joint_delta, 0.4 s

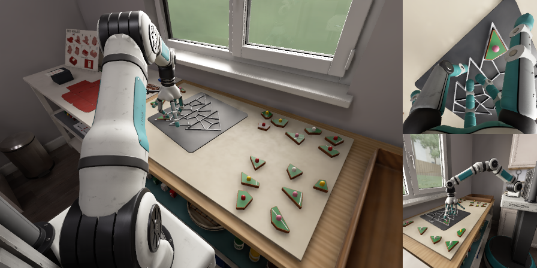R joints -41 51 69 5 63 51, 545 446 80, -8 2 -100, 97 -21 -9, 24, tips 0 -20 146, 106 -34 135, 12 16 147, -11 17 146, -113 -37 129. Torso joints 624. Base. Camera 44 -211 613, 56 53 -63, 64 -76 -7

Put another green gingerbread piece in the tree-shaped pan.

R571371725495410393500t500500500i506498494m500500500r500499500l501501500 B500500500
